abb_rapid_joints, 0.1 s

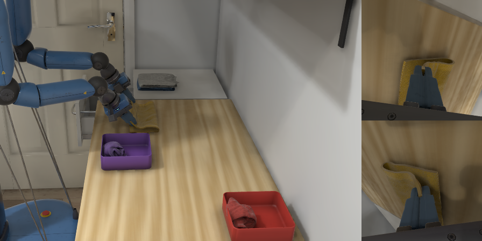R joints -24 -7 96 3 -50 -72, 486 -22 821, 56 30 -78, -81 1 -58, 4. L joints -9 -11 102 -10 -57 -78, 490 186 821, 58 6 -82, 82 -2 58, 3. Torso joints 736. Base. Camera 453 -1630 1590, 13 89 -43, 99 -12 3
T_ROB_R: MoveAbsJ [-24.4,-7.0,96.1,2.9,-50.1,-71.6], vmax, fine, tool0;
T_ROB_R: g_MoveTo 4.2;
T_ROB_L: MoveAbsJ [-8.8,-11.1,101.7,-10.2,-56.6,-78.1], vmax, fine, tool0;
T_ROB_L: g_MoveTo 2.7;
Set_torso [736.3];
Set_base [0.0,0.0,0.0];

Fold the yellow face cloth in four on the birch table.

T_ROB_R: MoveAbsJ [-25.2,-7.6,95.3,1.3,-48.0,-70.0], vmax, fine, tool0;
T_ROB_R: g_MoveTo 0.4;
T_ROB_L: MoveAbsJ [-8.9,-11.9,100.8,-10.7,-54.2,-77.3], vmax, fine, tool0;
T_ROB_L: g_MoveTo 0.3;
